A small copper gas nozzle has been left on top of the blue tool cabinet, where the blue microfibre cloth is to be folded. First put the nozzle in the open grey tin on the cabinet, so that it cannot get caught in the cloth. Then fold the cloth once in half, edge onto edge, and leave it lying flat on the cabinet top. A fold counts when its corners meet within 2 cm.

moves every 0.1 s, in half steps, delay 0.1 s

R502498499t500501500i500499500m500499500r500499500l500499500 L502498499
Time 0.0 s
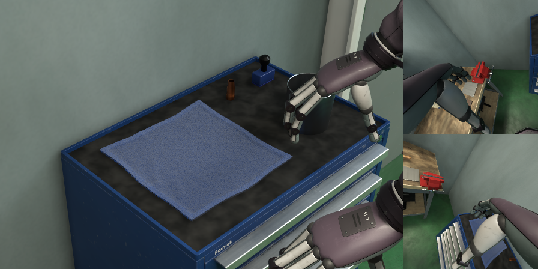C535 R562663482500600500400500502114t515476637i521609641m504609641r487610636l472611618e663617434 L547663398500600500600500498114t515524637i521391641m504391641r487390636l472389618e616617316

R498502514501504502500t500511502i500488500m500488500r500488500l501490503
R493510538503510503500t500512502l501488502
R488520571505518506500t500516501i500489500m500488500r500488500l500486501
R481528603506526508500t500514500i500488500m500488500r500488500l500489500 L500500500
R479532623505530512500t500512500i500488500m500488500r500488500l500488500
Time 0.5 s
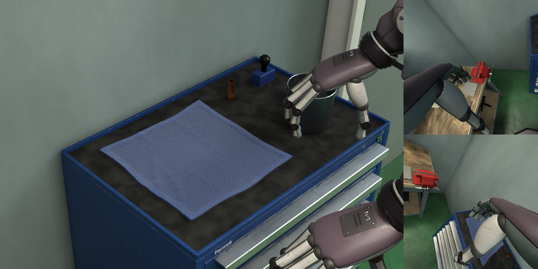C535 R560665489498600501400498508088t515492640i521595641m504595641r488596636l473595621e661617435 L547663398500600500600500498114t515524637i521391641m504391641r487390636l472389618e616617315

R476536635507534512500t500512500i500488500m500488500r500488500l500488500
R476536635507534512500t500511500i500488500m500488500r500488500l500489500
R475538636509534513500t500510500i500488500m500488500r500488500l500489500
R476536635509534513500i500489500m500489500r500489500l500495500
R475536636509534513500t500504500i500495500m500495500r500495500l500495500
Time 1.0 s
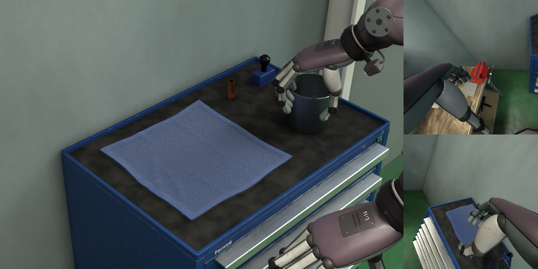C535 R554672517491599507405489531049t515510640i521574641m504575641r488575636l473576621e651615443 L547663398500600500600500498114t515524637i521391641m504391641r487390636l472389618e616617316

R476536635509534511500t500494500i500499500m500499500r500497500
R475536636509534513500t500509499i500492498m500496499
R476536635509534513500t500501500i500498500m500498500
R474536634509536513500
R474536634511536513500t500502500i500500501m500499500
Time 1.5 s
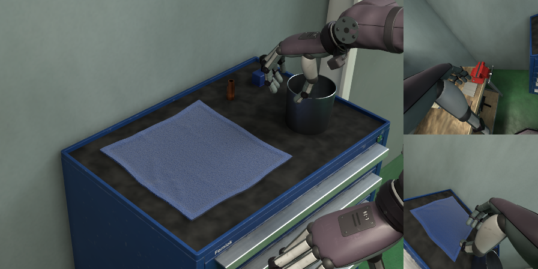C535 R549680545486598514417480552039t515515639i521567640m504569640r488570636l473573621e639616455 L547663399500600500600500498114t515524637i521391641m504391641r487390636l472389618e616617316

R474536634511536513500t500501500i500501500m500501500
R473534636511534513500
R474534634509534513500m500501500
R472534633509534513500
R472536633509534513500
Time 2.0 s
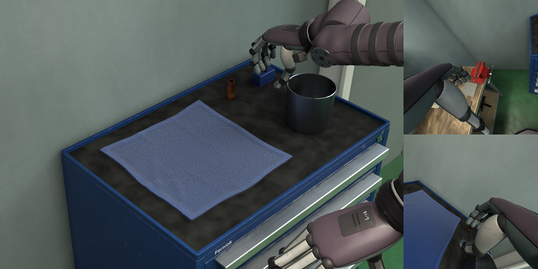C535 R543688574483596524434471569040t515515640i521569641m504570640r488570636l473573621e629622471 L547663399500600500600500498114t515524637i521391641m504391641r487390636l472389618e616617316

R471540631509532513500e445562584
R471544629509528513500
R474552628507524510500
R474560626506518508500
R476562614505512506500
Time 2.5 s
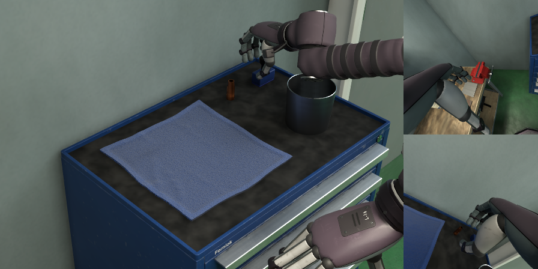C535 R537698601482593532452463580040t515515640i521569641m504570640r488570636l473573621e617635488 L547663399500600500600500498114t515524637i521391641m504391641r487390636l472389618e616617315

R478560598
R485550575 L503498497
R492540556504502501500
R496524534
R499510516
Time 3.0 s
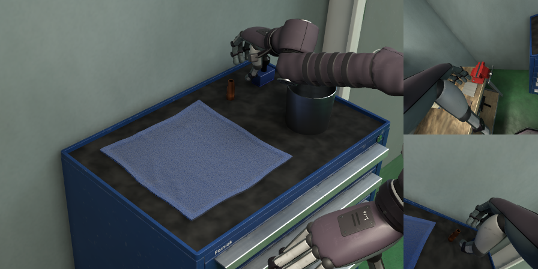C535 R534710619482592534456462581040t515515640i521569641m504570640r488570636l473573621e609653502 L547663399500600500600500498114t515524637i521391641m504391641r487390636l472389618e616617315

hold
hold
R501498498
hold
R500502500
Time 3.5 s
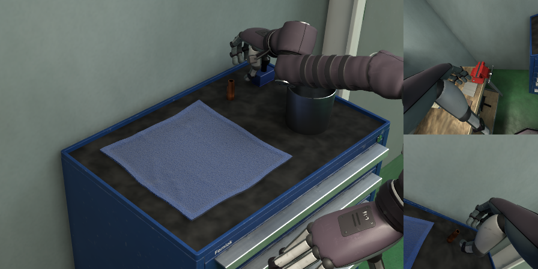C535 R533711621482592534456461581040t515515640i521569641m504570640r488570636l473573621e608656504 L547663398500600500600500498114t515524637i521391641m504391641r487390636l472389618e616617315

R494516505
R488534511503500503500
R481560522
R478574527505500504500e461566518
R480570527e467572520
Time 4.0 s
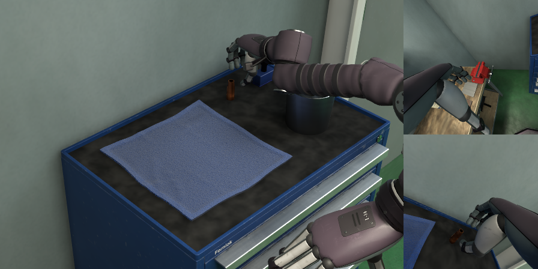C535 R531717623481591535456460580040t515515640i521569641m504570640r488570636l473573621e605660505 L547663398500600500600500498114t515524637i521391641m504391641r487390636l472389618e616617315

R485558523e476566518
R491540516e487552515
R497528512
hold
hold
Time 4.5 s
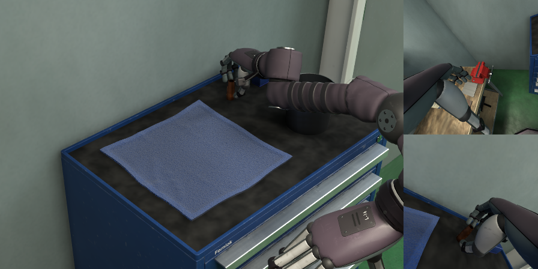C535 R528728628480591537457458580040t515515640i521569641m504570640r488570636l473573621e600672509 L547663398500600500600500498114t515524637i521391641m504391641r487390636l472389618e616617315

R501498498
Rt500505500i500495500m500495500r500495500l500495500
R501498496
Rt500505500i500495500m500495500r500495500l500495500
Rt500504500i500495500m500495500r500495500l500495500
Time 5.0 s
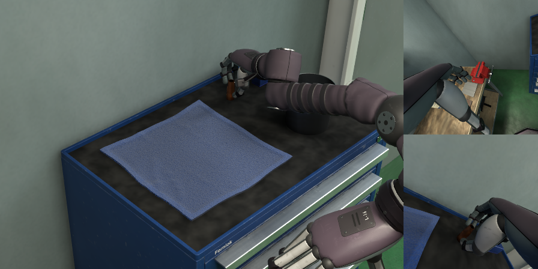C535 R528729628480591537457458580031t515519640i521565641m504565640r488566636l473569621e600674509 L547663398500600500600500498114t515524637i521391641m504391641r487390636l472389618e616617315

Rt499504500i500495500m500495500r500495500l500495500
Rt499504500i500495500m500495500r500495500l500495500
Rt500504500i500495500m500495500r500495500l500495500
Rt500504500i500495500m500495500r500495500l500495500
Rt500504500i500495500m500495500r500495500l500495500
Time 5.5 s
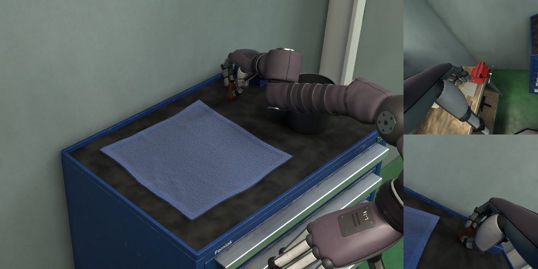C535 R528729628480591537457458580018t515524640i521557641m504558641r488558636l473560621e600674509 L547663399500600500600500498114t515524637i521391641m504391641r487390636l472389618e616617315

Rt500503499i500498499m500499499r500495500l500495500
Rt501509498i499496498m500499499
Rt501515496i499494497m500497498
Rt501515496i499493497m500496498
Rt501513497i500492497m500495498r500498500l500498500
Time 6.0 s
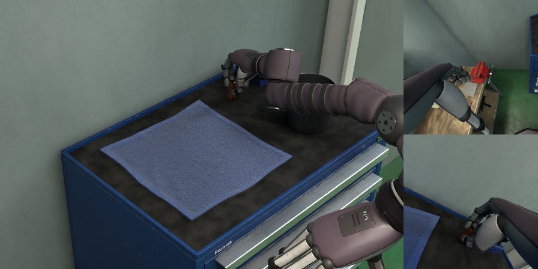C535 R528729628480591537457458580014t515527639i521556640m504557641r488552636l473555621e600674509 L547663399500600500600500498114t515524637i521391641m504391641r487390636l472389618e616617315

Rt501509498i500494498
hold
Rt500509498
hold
hold
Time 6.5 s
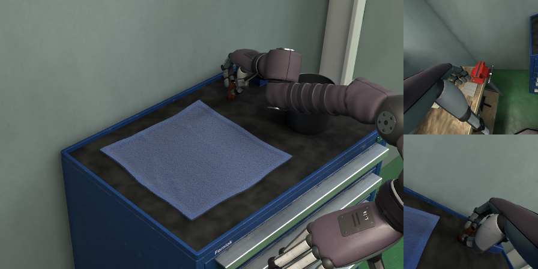C535 R528729628480591537457458580013t516528639i521555640m504557640r488550636l473553621e600674509 L547663398500600500600500498114t515524637i521391641m504391641r487390636l472389618e616617315

hold
hold
R504494495
R506494493
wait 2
R503496497
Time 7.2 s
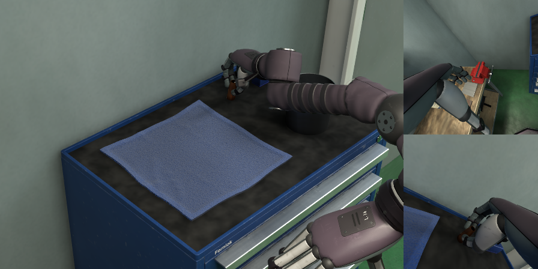C535 R528729628480591537457458580013t515527639i521555640m504557640r488550636l473553621e600672509 L547663399500600500600500498114t515524637i521391641m504391641r487390636l472389618e616617315

hold
hold
R504474493
R510448486
R525416478498500499500
R543398467494502498500
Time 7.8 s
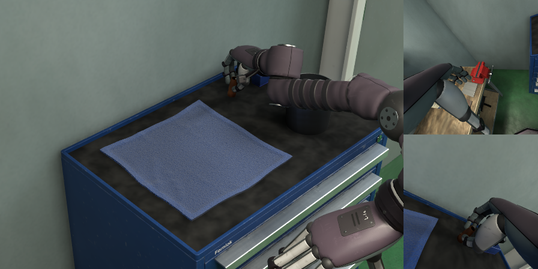C535 R529724627480591537457458580013t515527639i521555640m504557640r488550636l473553621e601671508 L547663399500600500600500498114t515524637i521391641m504391641r487390636l472389618e616617315

R560392459491504495500
R572394454487504494500t499511497m501495498
R578400452485504494500t499513497i499494498m501494498
R583404449483504493500t500514496i499493497
R590416447482506491500
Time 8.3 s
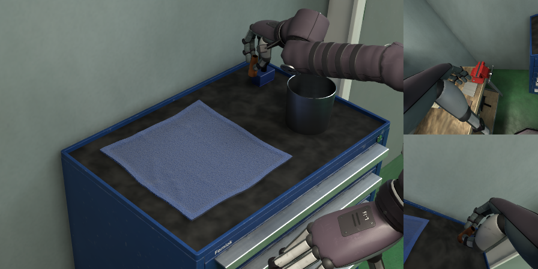C535 R542704619483594531458465584013t515528639i521554640m504557641r488550636l473553621e612653503 L547663398500600500600500498114t515524637i521391641m504391641r487390636l472389618e616617315

R596430442476508489500m500493497
R603458438471512485500
R606480437467512484500e543462473
R598496443467512484500e537472479
R585502450470512487500
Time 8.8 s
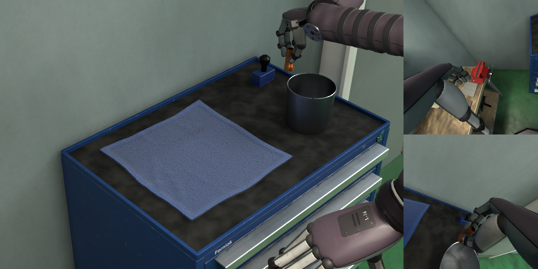C535 R562694607493599515462484591012t515528639i521554640m504557641r488550636l473553621e623640496 L547663398500600500600500498114t515524637i521391641m504391641r487390636l472389618e616617315

R567504463476510491500
R550502473483508493500
R530502484489504495500
R515498490t500511497i499495499m501494497
Rt500509498i499496499
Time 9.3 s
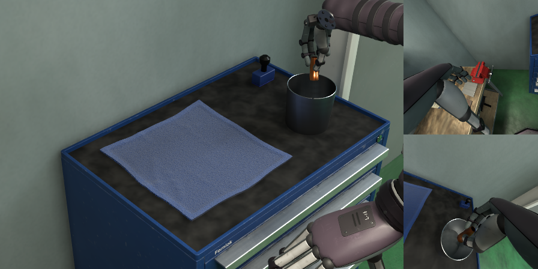C535 R573695600499600501466499594012t515528639i521554640m504557641r488550636l473553621e628636493 L547663398500600500600500498114t515524637i521391641m504391641r487390636l472389618e616617315

hold
hold
R501514498m500495498
R501534498
R501558498
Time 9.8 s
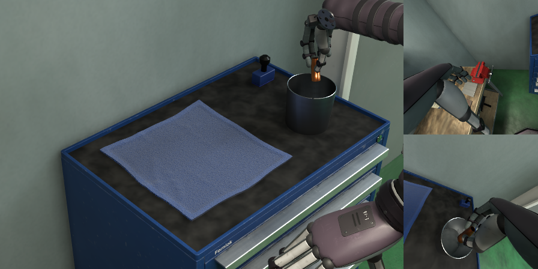C535 R573696599500600500466500594013t515527639i521554640m504556640r488550636l473553621e628637493 L547663398500600500600500498114t515524637i521391641m504391641r487390636l472389618e616617315

R501572498
R501576498
R501576498
R501572498
R501570496
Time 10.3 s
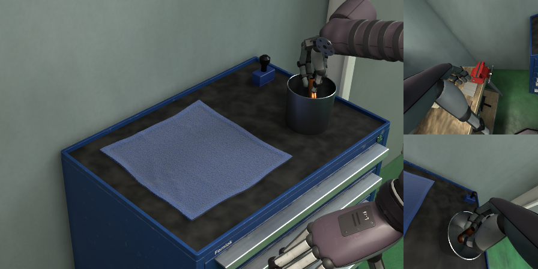C535 R573711600500600500466500594013t515527639i521554640m504556640r488550636l473553621e627638494 L547663399500600500600500498114t515524637i521391641m504391641r487390636l472389618e616617315

R501560496
R502552499
R502538499
R502528499t500507498i500497499m500496499
R501514496t500502500i500499500m500499500
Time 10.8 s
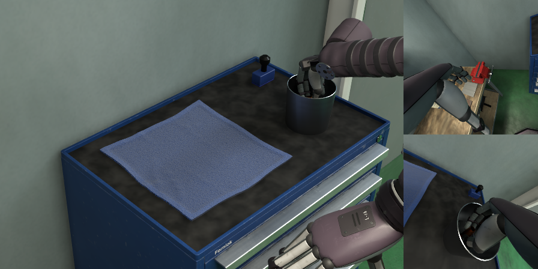C535 R573723600500600500466500594013t515527639i521554640m504557640r488550636l473553621e626640497 L547663399500600500600500498114t515524637i521391641m504391641r487390636l472389618e616617315

Rt500499500i500501500m500501500r500501500l500501500
Rt500497500i500503500m500503500r500504500l500504500
Rt500496500i500505500m500504500r500505500l500505500
R502498499m500503500
hold
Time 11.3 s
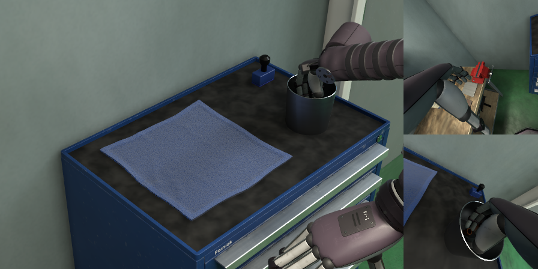C535 R573724599500600500466500594020t515524640i521559641m504560641r488555636l473557621e626641497 L547663398500600500600500498114t515524637i521391641m504391641r487390636l472389618e616617315

Rt500498500
Rm500501500
Rt500498500
Rt500497500m500502500
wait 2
R501476496m500503500
R501452496e510492495
R501418498t501497500
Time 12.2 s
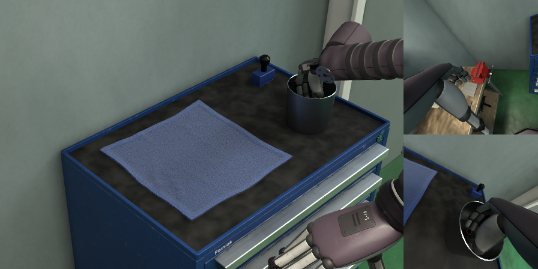C535 R573723599500600500466500594023t514522640i521560641m504560640r488555636l473558621e626641497 L547663399500600500600500498114t515524637i521391641m504391641r487390636l472389618e616617315

R501396496t501493500i500506500m500507501r500510500l500509500
R497388489t500491500i500511500m500510500r500512500l500517500
R484390475500502500500i500510500m500508500r500513500
R461418447500506500500t500497500r500508500
R433448420500510500500r500505500
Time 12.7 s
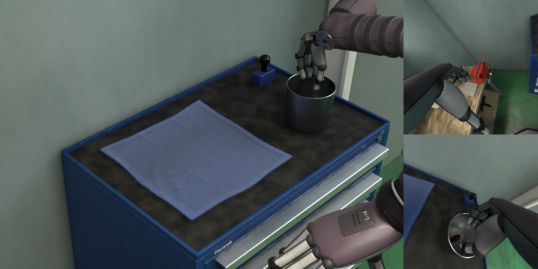C535 R572703598500600500467500594043t515512640i521571641m504571640r487569636l473574621e627637493 L547663398500600500600500498114t515524637i521391641m504391641r487390636l472389618e616617315

R416478401500512500500
R410492393500514500500
R409504390500514500500
R409512390498514499500
R409518390498514499500
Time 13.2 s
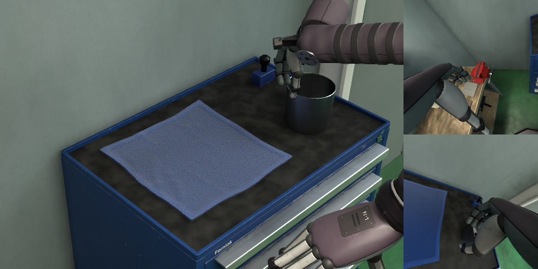C535 R554699578500600500476500597044t515512640i521571641m504572640r487572636l473575621e624629483 L547663398500600500600500498114t515524637i521391641m504391641r487390636l472389618e616617315

R411522391500514500500e483500493
R411524391500514500500
R411526391500514500500
R409524390499514502500
R409526390499514502500
